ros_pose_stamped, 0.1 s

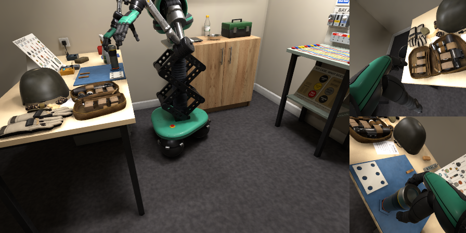R 446 5 911, -1 -1 -100, 86 51 -1, 66, tips 15 6 125, 24 88 126, 6 88 126, -10 40 66, -21 39 59. L 345 478 1031, 0 1 -100, -85 -53 -1, 96, tips 15 12 123, 21 -106 124, 4 -106 125, -12 -107 122, -28 -104 102. Base. Camera 377 1552 1207, -19 -84 -51, -97 25 -5
right_pose: {position: {x: 0.4460, y: 0.0052, z: 0.9108}, orientation: {x: -0.494, y: -0.869, z: 0.004, w: 0.001}}
right_gripper: {position: 0.0664}
right_thumb: {thumb_x: 0.0154, thumb_y: 0.0064, thumb_z: 0.1246}
right_index: {index_x: 0.0237, index_y: 0.0878, index_z: 0.1255}
right_middle: {middle_x: 0.0058, middle_y: 0.0878, middle_z: 0.1256}
right_ring: {ring_x: -0.0097, ring_y: 0.0399, ring_z: 0.0660}
right_little: {little_x: -0.0213, little_y: 0.0385, little_z: 0.0593}
left_pose: {position: {x: 0.3453, y: 0.4781, z: 1.0311}, orientation: {x: -0.875, y: 0.484, z: 0.003, w: 0.006}}
left_gripper: {position: 0.0960}
left_thumb: {thumb_x: 0.0151, thumb_y: 0.0120, thumb_z: 0.1231}
left_index: {index_x: 0.0211, index_y: -0.1057, index_z: 0.1242}
left_middle: {middle_x: 0.0040, middle_y: -0.1062, middle_z: 0.1253}
left_ring: {ring_x: -0.0125, ring_y: -0.1069, ring_z: 0.1215}
left_little: {little_x: -0.0281, little_y: -0.1044, little_z: 0.1022}
base: {forward: 0.0000, left: 0.0000, turn_left: 0.000}

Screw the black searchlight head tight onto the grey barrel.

right_pose: {position: {x: 0.4480, y: 0.0041, z: 0.9114}, orientation: {x: -0.319, y: -0.948, z: -0.002, w: 0.001}}
right_gripper: {position: 0.0663}
right_thumb: {thumb_x: 0.0154, thumb_y: 0.0063, thumb_z: 0.1246}
right_index: {index_x: 0.0237, index_y: 0.0885, index_z: 0.1255}
right_middle: {middle_x: 0.0058, middle_y: 0.0881, middle_z: 0.1256}
right_ring: {ring_x: -0.0097, ring_y: 0.0398, ring_z: 0.0660}
right_little: {little_x: -0.0207, little_y: 0.0386, little_z: 0.0588}
left_pose: {position: {x: 0.3454, y: 0.4784, z: 1.0309}, orientation: {x: -0.875, y: 0.484, z: 0.003, w: 0.006}}
base: {forward: 0.0001, left: -0.0001, turn_left: 0.000}
